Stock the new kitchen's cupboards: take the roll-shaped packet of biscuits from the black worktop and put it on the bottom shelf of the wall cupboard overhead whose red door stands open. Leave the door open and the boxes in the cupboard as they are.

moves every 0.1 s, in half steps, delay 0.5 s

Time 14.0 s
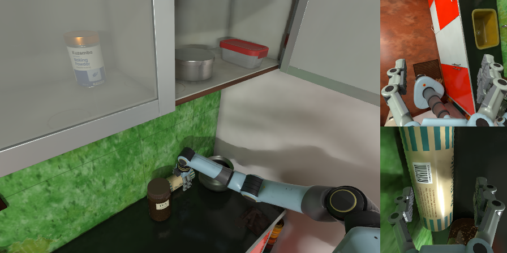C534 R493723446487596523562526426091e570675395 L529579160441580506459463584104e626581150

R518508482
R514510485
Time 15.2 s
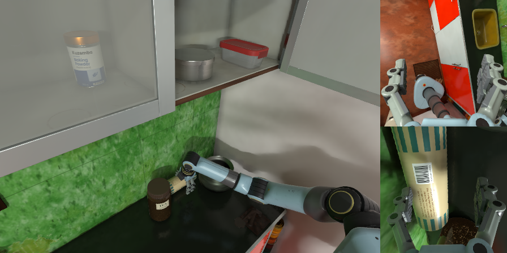C534 R497723442485596525561529427093e578680397 L529579160441580506459463584104e626581150

R512496488
R504488495497500496505
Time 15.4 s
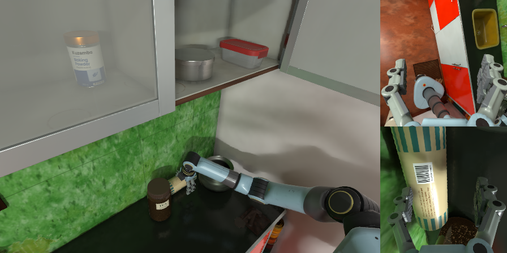C534 R497723441485596525562529427092e578680397 L529579160441580506459463584104e626581150

R492484507
R480488519
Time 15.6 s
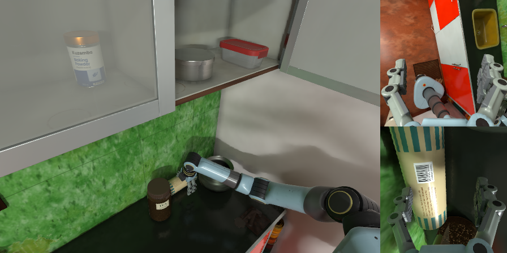C534 R499722439486596525562528426092e580681397 L529579160441580506459463584104e626581150

R470498525
R464506527
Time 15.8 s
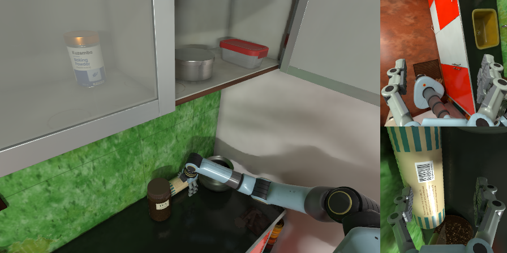C534 R500722438486596525562528426091e582681398 L529579160441580506459463584104e626581150

R470514521
R480514515
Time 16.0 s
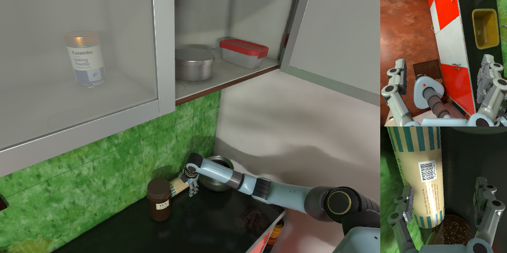C534 R501721437487596524562527426091e582681398 L529579160441580506459463584104e626581150

R492510507
hold
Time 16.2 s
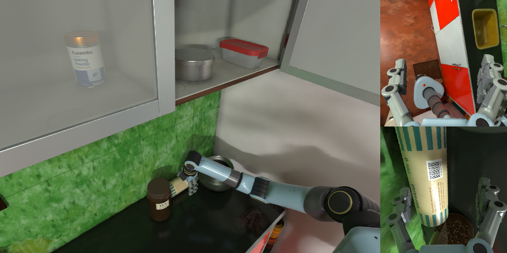C534 R499720439487596524562526426096e579680398 L529579160441580506459463584104e626581150

hold
hold
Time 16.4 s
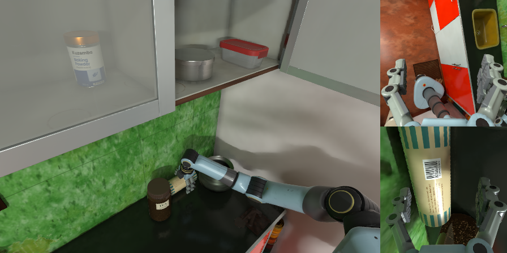C534 R495721442488596523562526426096e574678396 L529579160441580506459463584104e626581150

hold
hold
